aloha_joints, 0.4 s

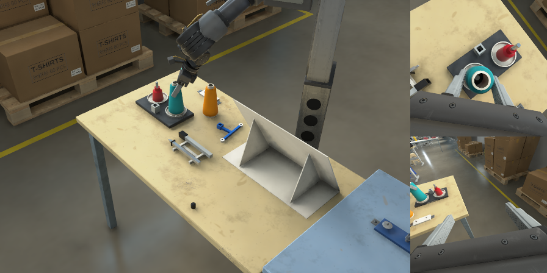R joints 6 61 -51 110 4 -5 -141, 461 -277 252, 69 58 -42, 67 -73 10, 110. L joints 50 46 -101 105 -30 -59 -48, 449 298 132, 46 9 -88, 19 -98 0, 52. Torso joints 941. Camera -158 1782 1211, 23 -73 -64, -95 -31 1
[0.869, 0.804, -1.759, 1.839, -0.524, -1.025, -0.835, 0.47, 0.099, 1.065, -0.894, 1.928, 0.062, -0.081, -2.462, 1.00, 0.941]

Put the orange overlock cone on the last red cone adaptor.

[0.870, 0.803, -1.759, 1.835, -0.524, -1.019, -0.836, 0.73, 0.099, 1.065, -0.894, 1.928, 0.062, -0.082, -2.462, 1.00, 0.940]
